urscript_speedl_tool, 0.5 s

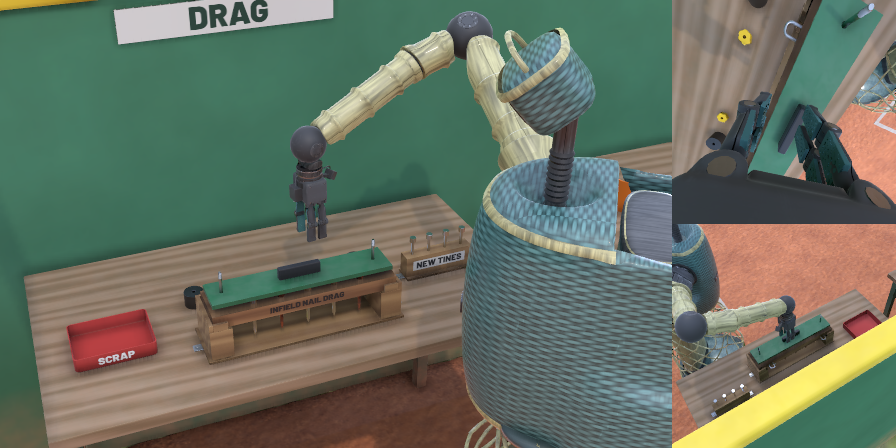R -66 1101 1847, 1 100 0, 48 0 -88, 44. Camera 2116, 0 51 86, 100 0 0

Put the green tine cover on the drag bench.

speedl(in_tool([-0.095, 0.060, 0.063, 0.00, -0.01, 0.23]), a=5)
rq_move(155)
